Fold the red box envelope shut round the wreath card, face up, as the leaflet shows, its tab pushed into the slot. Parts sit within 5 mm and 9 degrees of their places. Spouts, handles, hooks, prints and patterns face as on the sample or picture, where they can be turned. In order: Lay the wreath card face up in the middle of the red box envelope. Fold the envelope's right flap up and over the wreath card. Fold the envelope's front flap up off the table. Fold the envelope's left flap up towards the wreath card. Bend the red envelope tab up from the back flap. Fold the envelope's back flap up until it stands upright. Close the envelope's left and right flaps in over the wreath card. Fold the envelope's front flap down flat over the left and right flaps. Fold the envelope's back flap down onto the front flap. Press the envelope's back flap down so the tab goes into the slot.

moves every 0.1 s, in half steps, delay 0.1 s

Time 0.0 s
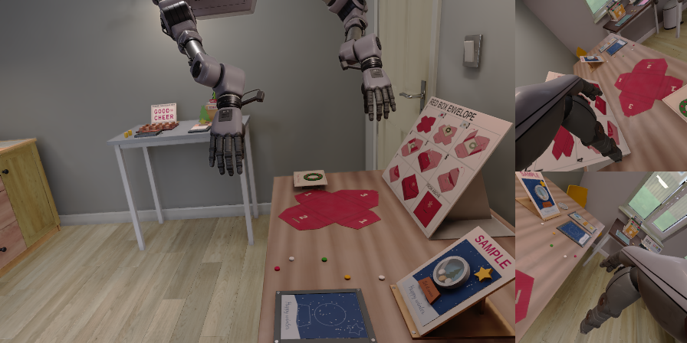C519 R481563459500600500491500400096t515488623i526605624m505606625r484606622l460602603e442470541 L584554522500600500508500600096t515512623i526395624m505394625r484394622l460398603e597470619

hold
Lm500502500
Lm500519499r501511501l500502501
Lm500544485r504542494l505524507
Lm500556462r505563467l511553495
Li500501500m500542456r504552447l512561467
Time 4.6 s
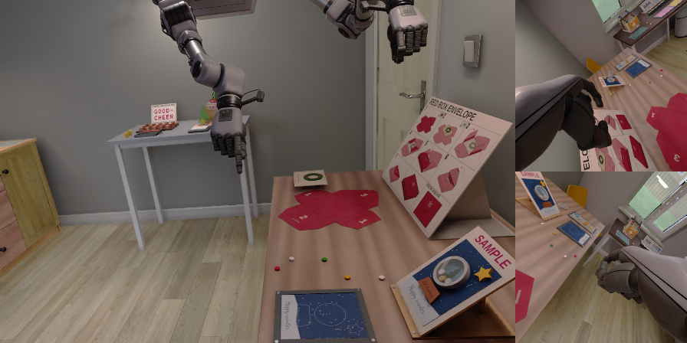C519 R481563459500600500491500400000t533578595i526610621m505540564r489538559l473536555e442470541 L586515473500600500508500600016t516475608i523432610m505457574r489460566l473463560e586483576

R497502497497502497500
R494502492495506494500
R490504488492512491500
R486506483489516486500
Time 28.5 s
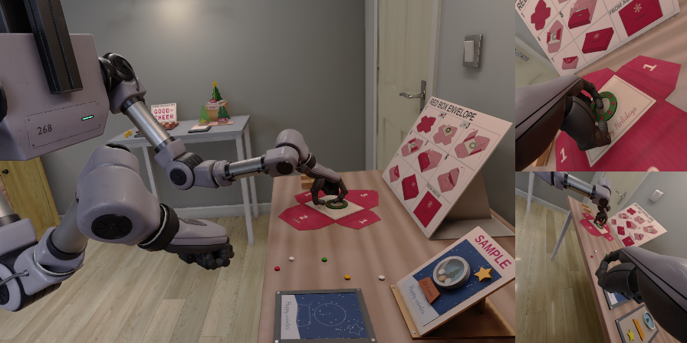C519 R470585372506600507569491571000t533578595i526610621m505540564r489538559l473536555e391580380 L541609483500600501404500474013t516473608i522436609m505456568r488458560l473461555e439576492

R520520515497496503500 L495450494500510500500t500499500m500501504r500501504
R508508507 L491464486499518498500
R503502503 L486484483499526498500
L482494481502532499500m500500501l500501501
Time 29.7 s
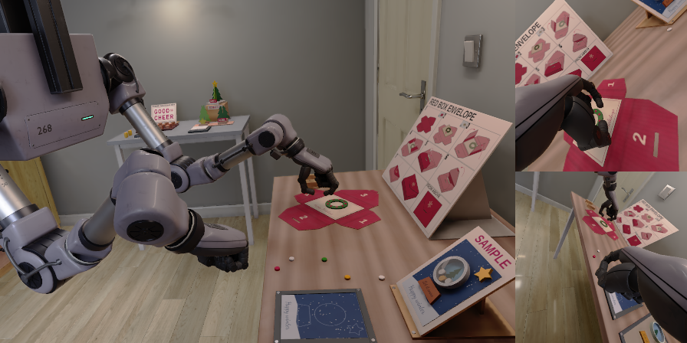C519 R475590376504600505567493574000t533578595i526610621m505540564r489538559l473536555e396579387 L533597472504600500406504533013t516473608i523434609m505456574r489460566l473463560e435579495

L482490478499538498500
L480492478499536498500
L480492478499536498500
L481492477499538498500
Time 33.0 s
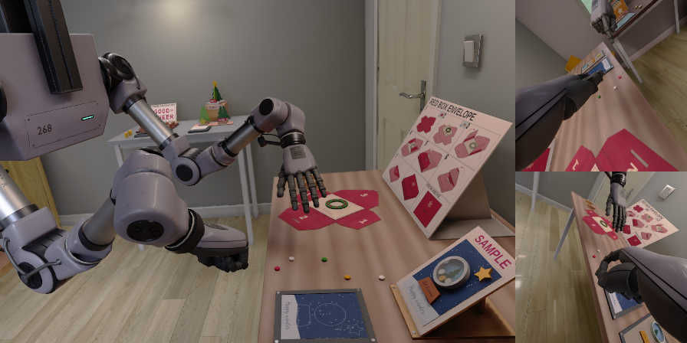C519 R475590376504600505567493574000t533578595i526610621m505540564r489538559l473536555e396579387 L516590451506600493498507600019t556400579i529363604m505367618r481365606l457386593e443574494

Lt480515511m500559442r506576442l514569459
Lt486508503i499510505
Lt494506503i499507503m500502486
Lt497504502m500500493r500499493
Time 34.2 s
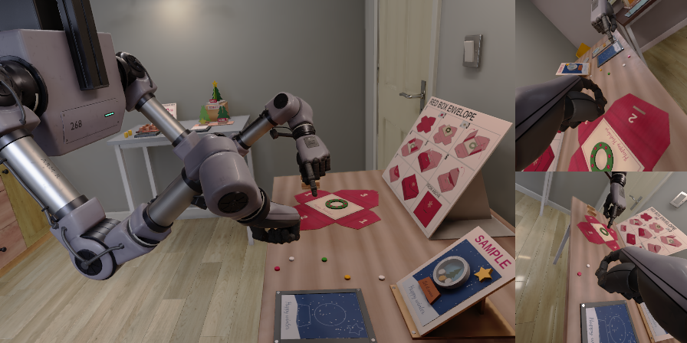C519 R502590397504600506555493583000t533578595i526610621m505540564r489538559l473536555e422579396 L530590477507600494483507598000t533422594i526390621m505460564r489463559l473464555e452574508

B541524567
B536521559
R496502498 B529516548
B519510532
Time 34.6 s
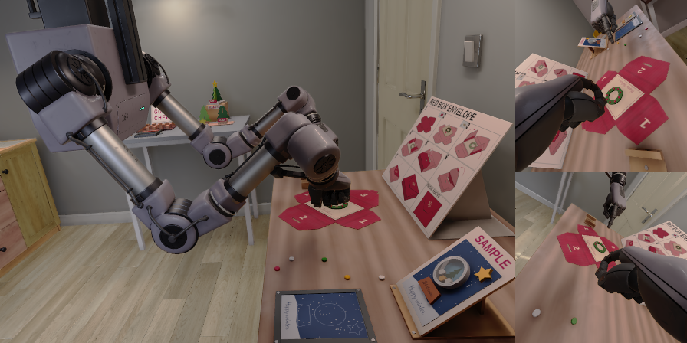C519 R531590429502600506538493592000t533578595i526610621m505540564r489538559l473536555e453579412 L543589513508600495464508593000t533422594i526390621m505460564r489463559l473464555e460574528

B509505515
hold
hold
hold
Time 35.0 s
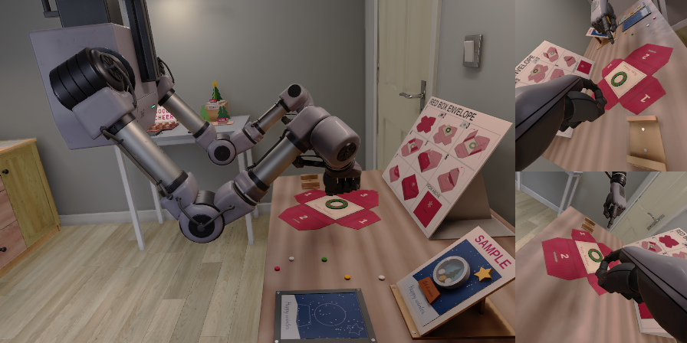C519 R538590440502600506532493594000t533578595i526610621m505540564r489538559l473536555e461579419 L545590525508600496458507591000t533422594i526390621m505460564r489463559l473464555e462574535

hold
hold
hold
hold
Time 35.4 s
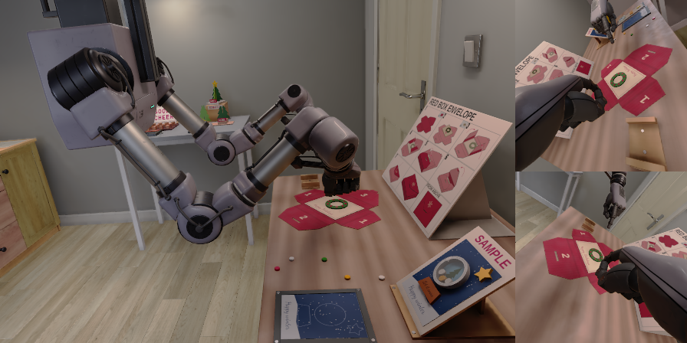C519 R538590440502600506532493594000t533578595i526610621m505540564r489538559l473536555e461579418 L545590524508600496458507591000t533422594i526390621m505460564r489463559l473464555e462574535

R500510500 L500512500
R499524498 L501524502
R497544497 L500542500504500502500
R499560496 L501554502507500502500
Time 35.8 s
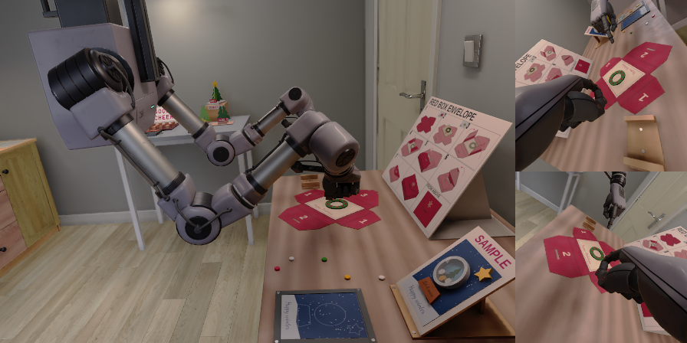C519 R538595440502600506532493594000t533578595i526610621m505540564r489538559l473536555e459580418 L545595525508600497458506591000t533422594i526390621m505460564r489463559l473464555e461575534

R501564494 L500560500507500502500
R500560497 L500556500507500502500
R499544498 L500540500508500504500
R500532500 L502526499508500504500
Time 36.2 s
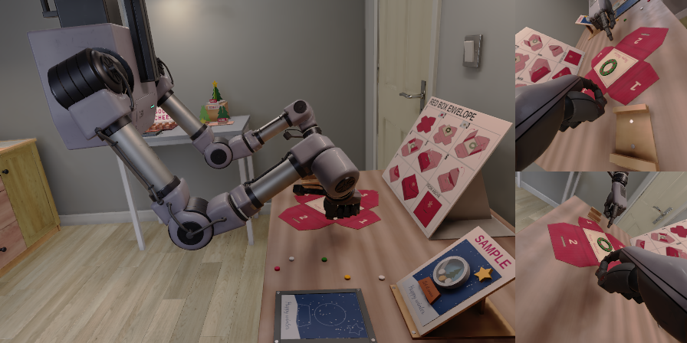C519 R537607439502600507532493594000t533578595i526610621m505540564r489538559l473536555e455582417 L545606525505600502458500591000t533422594i526390621m505460564r489463559l473464555e460576531

R500522500 L502518499
R501516502 L499516498
R501508504 L497510497
R503504507 L498504494
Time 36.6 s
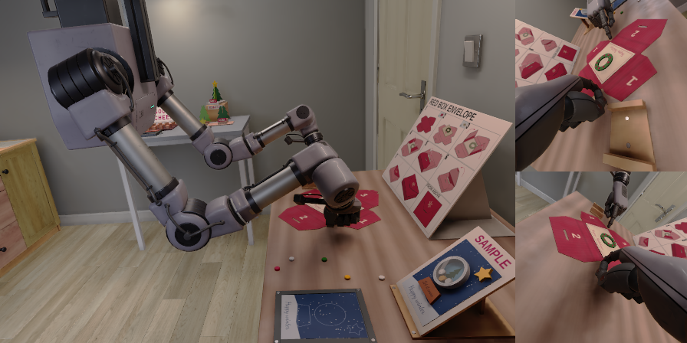C519 R538611439502600506532493594000t533578595i526610621m505540564r489538559l473536555e454583417 L545609525504600504458498591000t533422594i526390621m505460564r489463559l473464555e459576530

R507500505 L495500494
R507500502 L488500494500500503500
R512500498 L476502496498498504500
R515500496499498498500 L468502495497498505500
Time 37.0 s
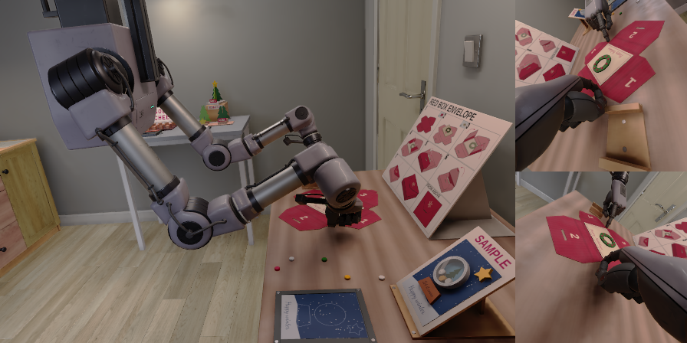C519 R539611440502600507532493594000t533578595i526610621m505540564r489538559l473536555e455582418 L543609523504600504458498591000t533422594i526391621m505460564r489463559l473464555e458577529

R519500495 L459502494497498505500
R519502495500498497500 L458502493498498507500i500499500
R517502496499498496500 L457502491498496504500
R516500497 L461500490500496503500
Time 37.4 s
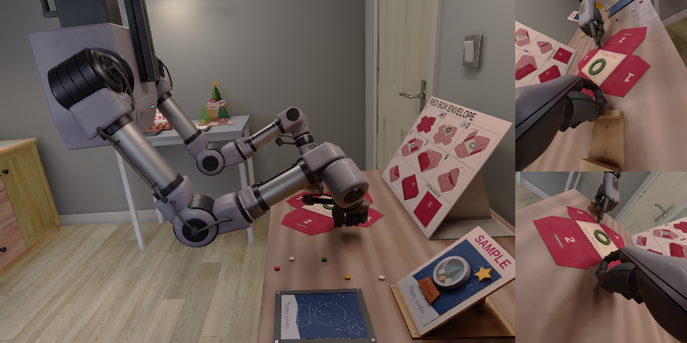C519 R543611439504600507531493595000t533578595i526610621m505540564r489538559l473536555e459580417 L534610522500600502456499590000t533422594i526391621m505460564r489463559l473464555e451581528

R511500501 L471502493497496500500i500499500
R508500501499500498500 L483504495496498498500
R505500496 L491500502498500501500i500498500
R502498493 L495496507503500503500
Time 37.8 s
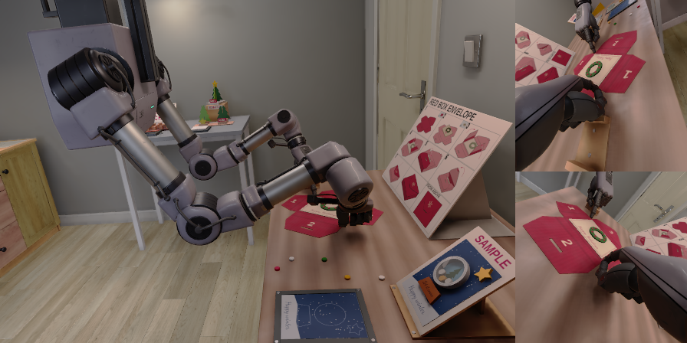C519 R545611439505600506530493595000t533578595i526610621m505540564r489538559l473536555e460580417 L530610521500600500454500589000t533422594i526390622m505460564r489463559l473464555e446583528

R502492490 L499492508500500500500i500499500
R501486492 L499488508496500498500i500501500
R499480496 L498484507495500497500
R503476500 L501478502495502497500
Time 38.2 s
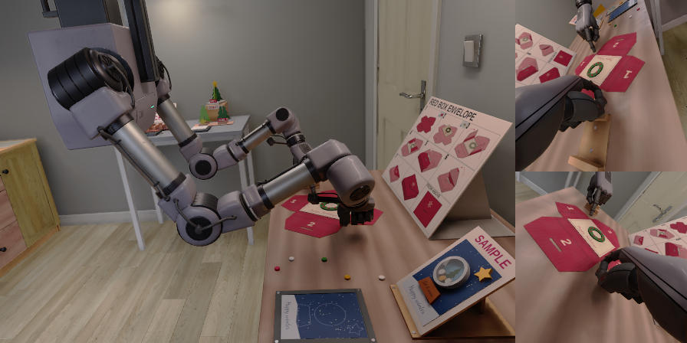C519 R546608437505600506530493595000t533578595i526610621m505540564r489538559l473536555e461579416 L529607522501600498454502589000t533422594i526390622m505460564r489463559l473464555e446583531

R520476502 L510480490495510497500
R542480504500498500500 L520484476497520500500
R566490508500496500500 L529490466503528500500
R583496510499494498500 L533494458507532502500
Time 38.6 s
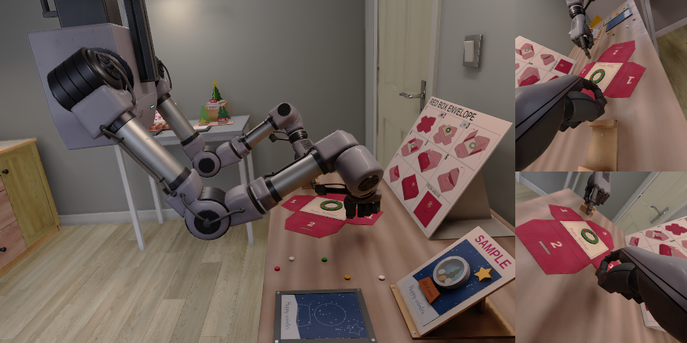C519 R551605438505600506529493595000t533578595i526610621m505540564r489538559l473536555e466576416 L532604519502600496463504593000t533422594i526390621m505460564r489463559l473464555e449582530

R583500510499494498500 L533496455510536502500
R570502510499496498500 L533494455510536502500
R549502507 L533496455510536502500
R531502503500498500500 L533496455510536502500
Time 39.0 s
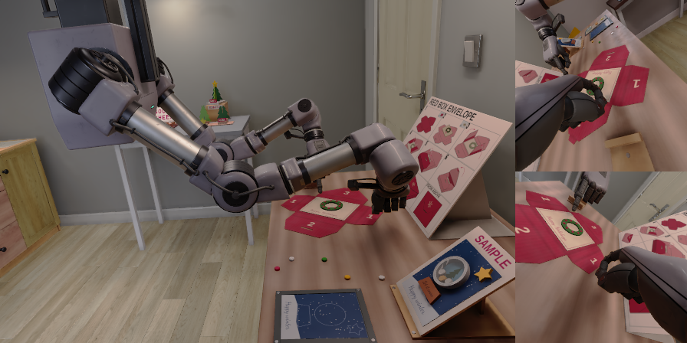C519 R567605440505600505526494596000t533578595i526610621m505540564r489538559l473536555e481564419 L539603510500600503489497599000t533422594i526390621m505460564r489463559l473464555e462574521

R516500500 L533496455508536501500
L532496456507536502500
L528496459507532502500
L525496464508528501500
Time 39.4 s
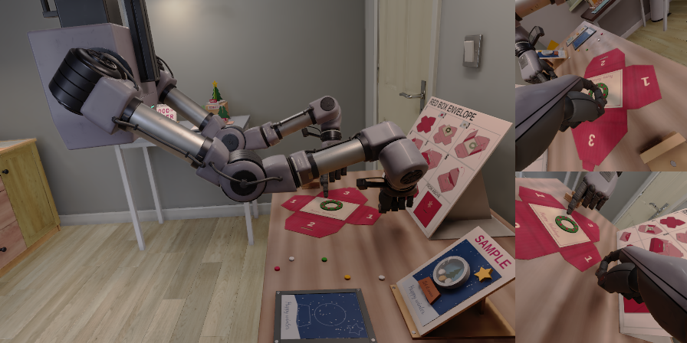C519 R570605440504600506525493597000t533578595i526610621m505540564r489538559l473536555e486558419 L546602500500600509518491598000t533422594i526390621m505460564r489463559l473464555e476559512

L519498472506522501500
L512498483504514502500
L505500493503506500500
hold
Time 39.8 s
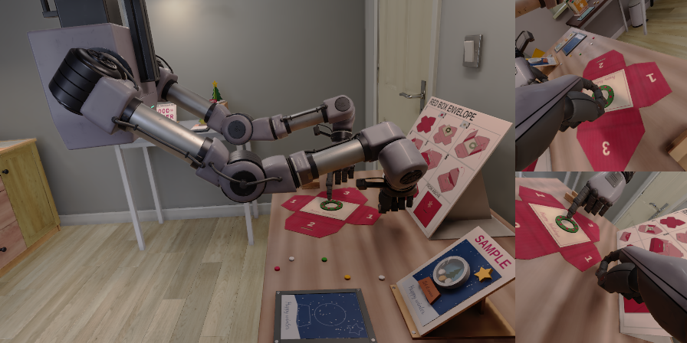C519 R570605440505600506525493597000t533578595i526610621m505540564r489538559l473536555e486559419 L549602496500599513530488595000t533422594i526390621m505460564r489463559l473464555e481552510

hold
hold
R502508496 L502506499
R501516492 L502514496
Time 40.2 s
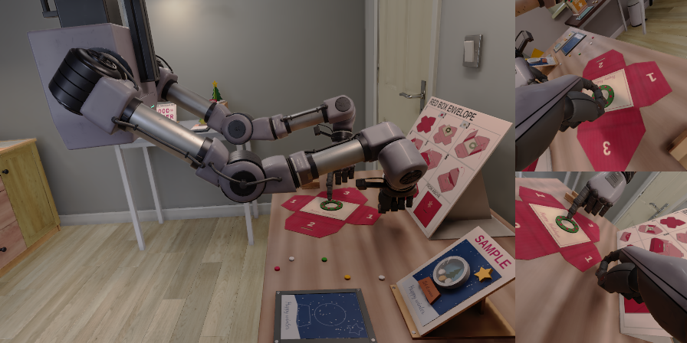C519 R570605440505600506525493597000t533578595i526610621m505540564r489538559l473536555e486559419 L549602496500599513530487595000t533422594i526390621m505460564r489463559l473464555e481552509

R499522493 L502518496
R499526496 L502518499
R499522498 L501514502
R500516500 L500510500
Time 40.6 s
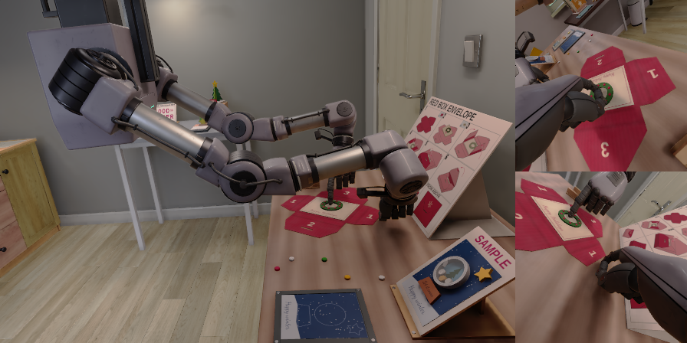C519 R570610439504600506525493597000t533578595i526610621m505540564r489538559l473536555e486558418 L550606495500599513530487595000t533422594i526390621m505460564r489463559l473464555e481551510

L500506500
L500506500
L500510503
Ri500499500 L499514506
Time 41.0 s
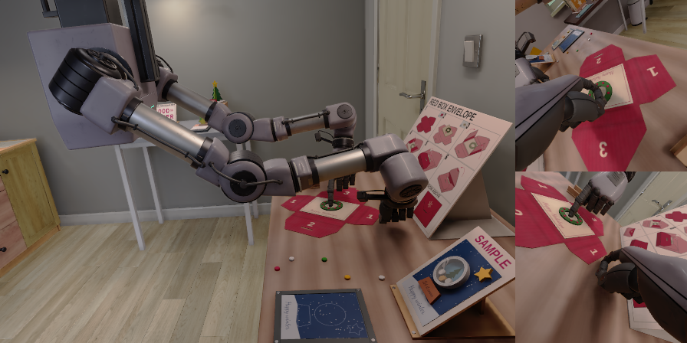C519 R570611439505600506525493597000t533578595i527611621m505540564r489538559l473536555e486558418 L550607495500599513530488595000t533422594i527388621m505460564r489463559l473464555e482551510

L498518510500500500500
L496522508
L493524508
R497502500 L493526508
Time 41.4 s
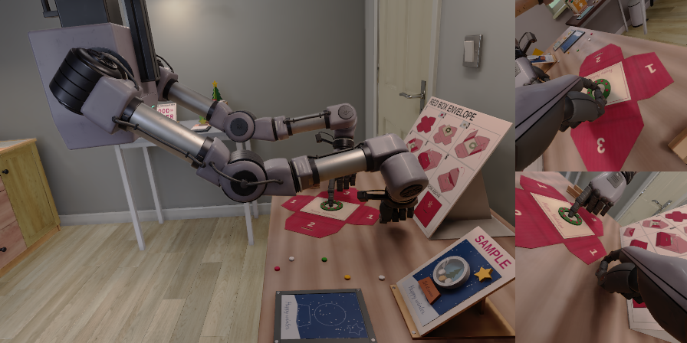C519 R571611439505600506525493597000t533578595i526610621m505540564r489538559l473536555e486558418 L551608497500599510530490595000t533422594i527383619m505460564r489463559l473464555e482551511

hold
Li499511504
Ri500499501 L490522500i499513505
Li498514506
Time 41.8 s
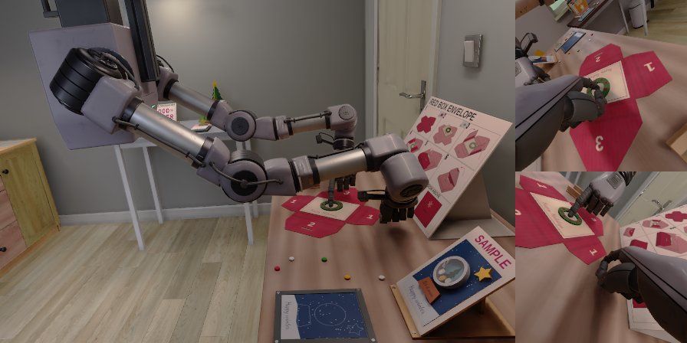C519 R571611439505600506525493597000t533578595i526610621m505540564r489538559l473536555e486558418 L551609497499600509530492595000t533422594i527381617m505460564r489463559l473464555e483551513

Li498517506
Li498518507
R494502499 Li498519507
R491504502 Li498519507
R488504504 Li498520507
R487504506500500500500 Li498521507
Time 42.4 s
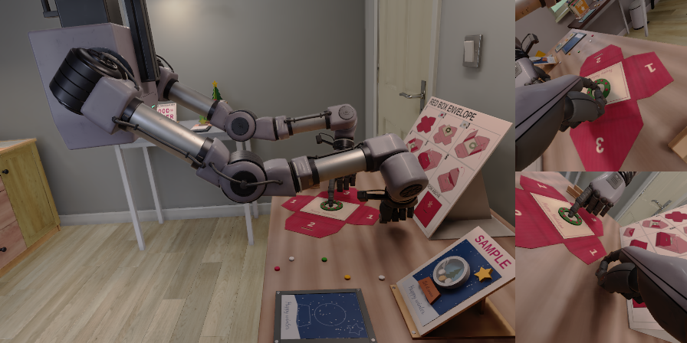C519 R570611439505600506525493597000t533578595i526610622m505540564r489538559l473536555e485559419 L551609497499600508530493595000t533422594i527384618m505460564r489463559l473464555e483551513

R488504507 Li498519506
R486502509i500499500 Li498520506
R488502507 Li498521506
hold
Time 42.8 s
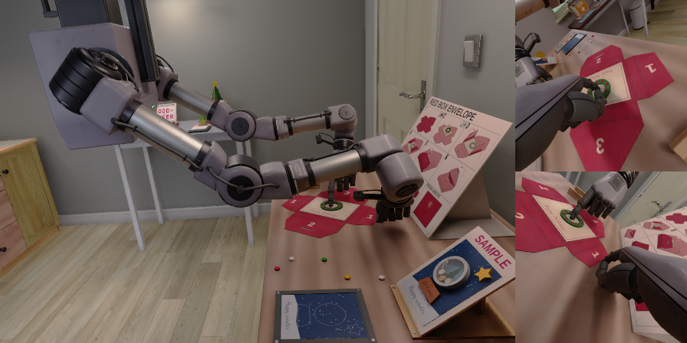C519 R569611440505600506525493596000t533578595i526609622m505540564r489538559l473536555e483562419 L550609497499600508530493595000t533422594i527385619m505460564r489463559l473464555e483551513

R494502502 Li498521506
R494498502i500502499 Li498521506
R494494502 Li498521506
R494494502 Li498522506
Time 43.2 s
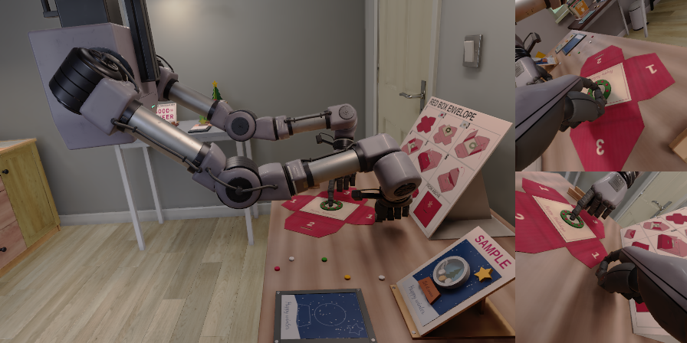C519 R568610441505600506526493596000t533578595i526608622m505540564r489538559l473536555e483562419 L550609496499600507530493595000t533422594i527386619m505460564r489463559l473464555e483551513

R494492502i500502499
R494490502i500502499 Li498523506
R493488503500498500500 Li498523507
R491486505 Li498524507
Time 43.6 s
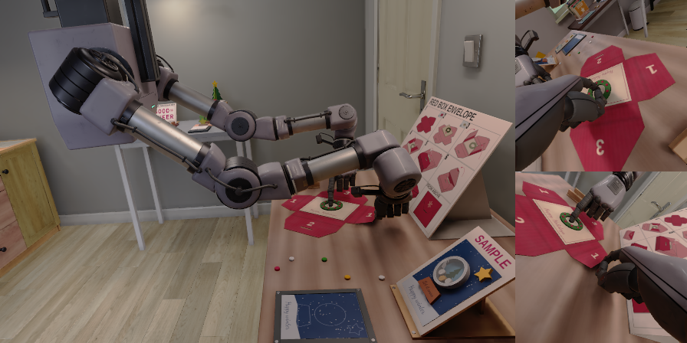C519 R568608441505600506526493596000t533578595i526609621m505540564r489538559l473536555e482562419 L550609496499600507530493595000t533422594i527386619m505460564r489463559l473464555e483551513

R489486506i500503500
R488486507 Li497526507
R488486510502496499500 Li497527506
R487490513503492497500i500503499
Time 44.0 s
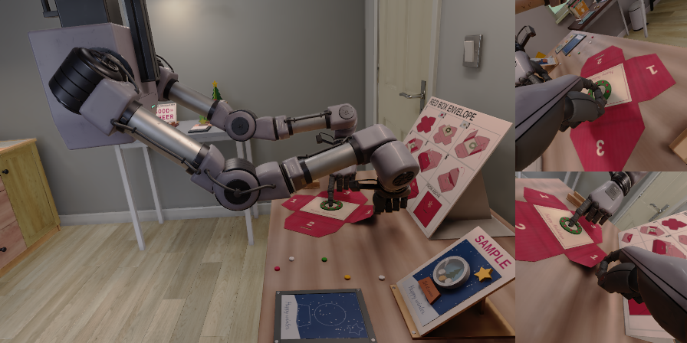C519 R567605441506600506526493596000t533578595i526610622m505540564r489538559l473536555e481563420 L550608496499600507531493595000t533422594i527387620m505460564r489463559l473464555e483550513

R486494514506488498500i500501499
R484496513506486498500i500501499 Li498525505
R486496511505488496500i500501499
R486498511505488496500
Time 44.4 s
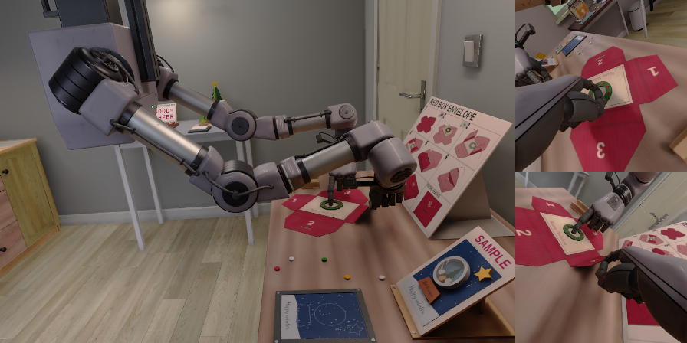C519 R566602444507599510519489598000t533578595i527611621m505540564r489538559l473536555e481564420 L550608496499600507531494595000t533422594i526390621m505460564r489463559l473464555e483550513

R486502514507488497500
R486504514507490497500
R486508514505490496500i500499500
R486510514505488496500
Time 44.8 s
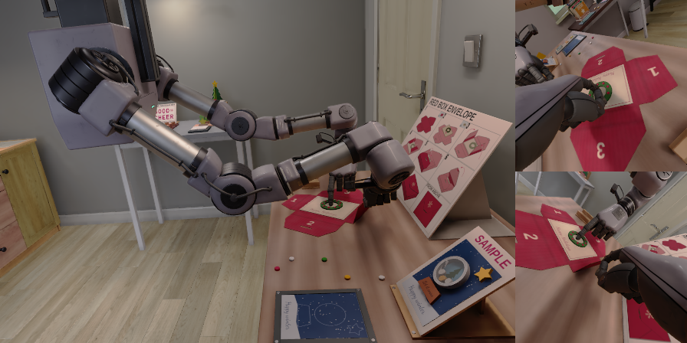C519 R563602446510598515511484598000t533578595i527612620m505540564r489538559l473536555e479565419 L550608496499600507531494595000t533422594i526390621m505460564r489463559l473464555e483550513

R487512513506490498500i500498501
R486514511504492499500
R486516509502494499500
R486518509i500495502 Li498523505
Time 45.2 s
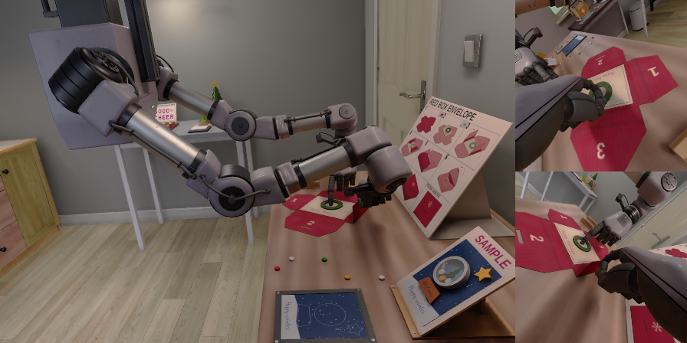C519 R561604449511597520504479598000t533578595i527614620m505540564r489538559l473536555e479566419 L550608496499600507531494595000t533422594i526391621m505460564r489463559l473464555e483550513

R488520507
R489520506
R493518503
R494518502497502500500i499489505
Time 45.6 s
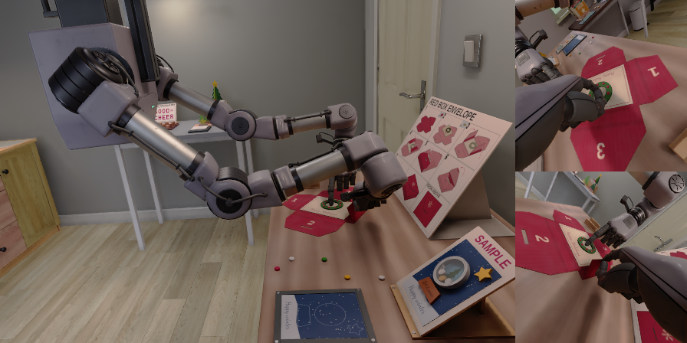C519 R559607451511597521502479598000t533578595i527614619m505540564r489538559l473536555e477568420 L550608496499600507530494595000t533422594i526391621m505460564r489463559l473464555e483550513

Ri499493503 Li498522505
R496506501
hold
Ri500497501
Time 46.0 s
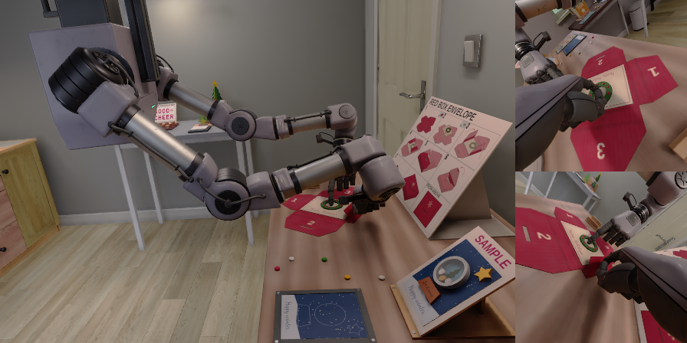C519 R559608451511597521502479598000t533578595i526606623m505540564r489538559l473536555e476568421 L550608496499600507530494595000t533422594i526391622m505460564r489463559l473464555e483550513

R496502501i500497500
R503496495i500498500
R518486488i500502499 Li498521505
R531486478i500502499
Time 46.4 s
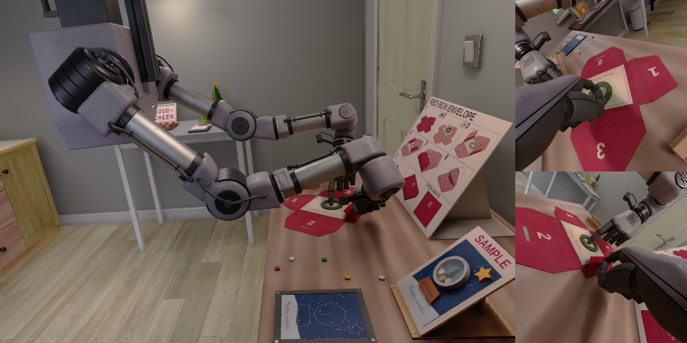C519 R559608451511597520503479598000t533578595i526604623m505540564r489538559l473536555e477568420 L550608496499600507530494595000t533422594i526391622m505460564r489463559l473464555e483550513

R537498473i501505499
R527514476i500504499
R513526487
R497530497i500501499
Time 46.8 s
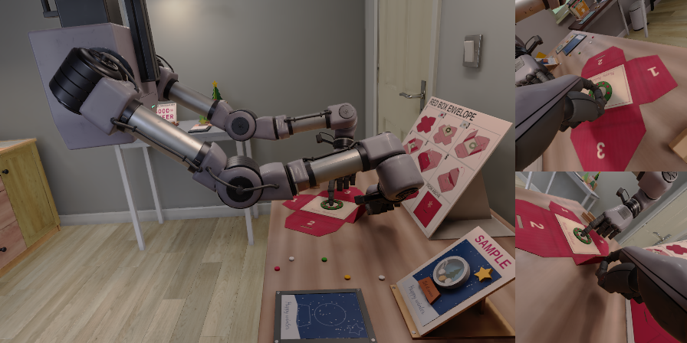C519 R567607446511597520502479598000t533578595i526609622m505540564r489538559l473536555e484560417 L551608496499600507530494595000t533422594i526390622m505460564r489463559l473464555e483550513

R491526502 Li498521505
R487520503
R488512504
R491506505
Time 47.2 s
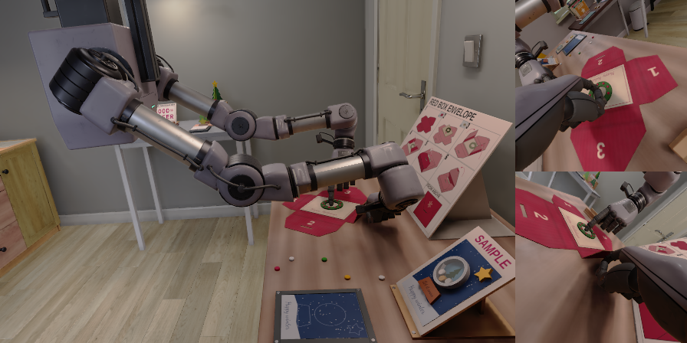C519 R566613446511597520502479598000t533578595i526610621m505540564r489538559l473536555e484561417 L551608497499600507530494595000t533422594i526390622m505460564r489463559l473464555e483550513

R489504506
R488504507 Li498520505
R488504507i500499501
R489500506 Li498520504
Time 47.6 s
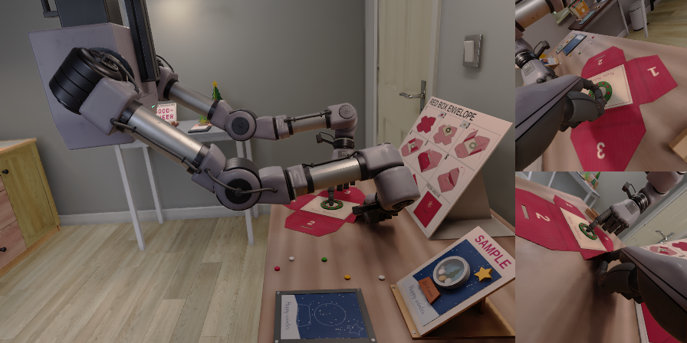C519 R565613447511597520502479598000t533578595i526610621m505540564r489538559l473536555e482562418 L551608497499600507530494595000t533422594i526390622m505460564r489463559l473464555e483550513

R491496502
R493496501
R496494501i500501500
R495492504
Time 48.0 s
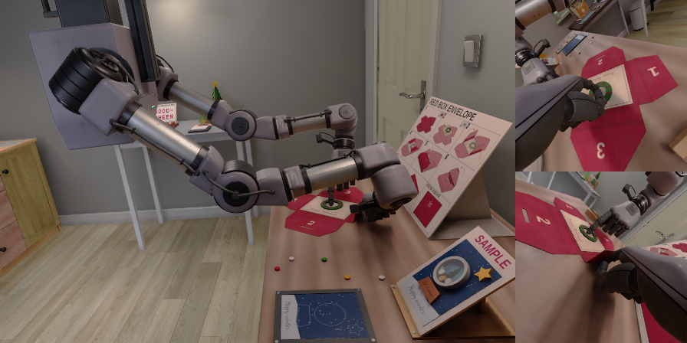C519 R564612447511597520503479598000t533578595i526609622m505540564r489538559l473536555e481564418 L550608496499600507530494595000t533422594i526390621m505460564r489463559l473464555e483550513

R494490505i500502499
R491492505
R489492506 Li498519505
R488494507i500504499
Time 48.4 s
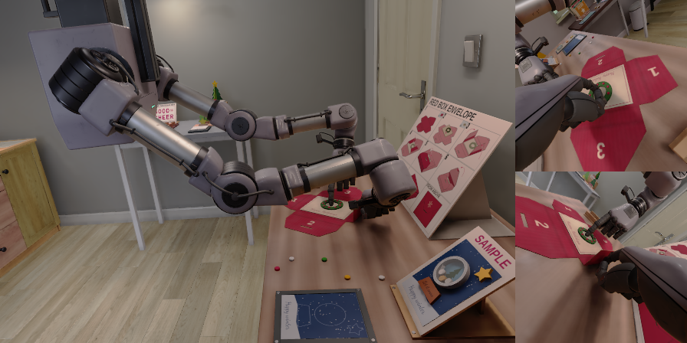C519 R563610448511597520503480598000t533578595i526608622m505540564r489538559l473536555e480564419 L551608496499600507530494595000t533422594i526391621m505460564r489463559l473464555e483550513

R488496507i500504499
R488498507i500503499
R488498507i500503498
R485500507
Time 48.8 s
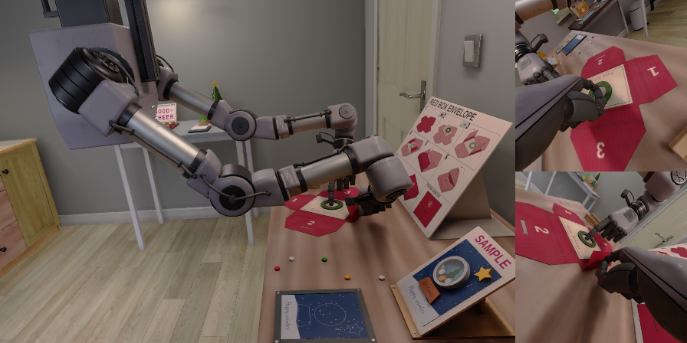C519 R562608449511597520503479598000t533578595i527611621m505540564r489538559l473536555e479566419 L551608497499600507530493595000t533422594i526390621m505460564r489463559l473464555e483550513

R485500507i500501499
R486504509i500499500
R488504507
R491504505 Li498519504
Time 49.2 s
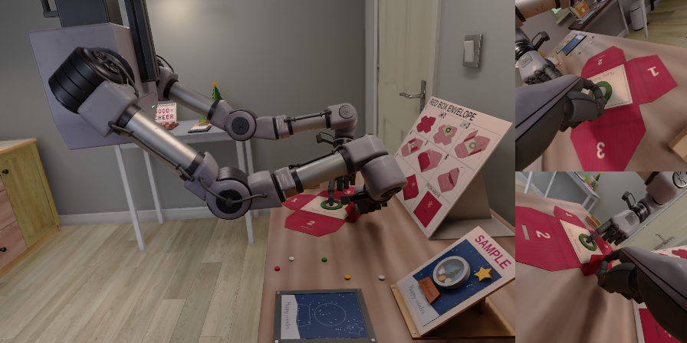C519 R559608451511597520503479598000t533578595i527612620m505540564r489538559l473536555e476568421 L551608497499600507530493595000t533422594i526390621m505460564r489463559l473464555e483550513

Ri500499501
hold
Ri500499501
hold
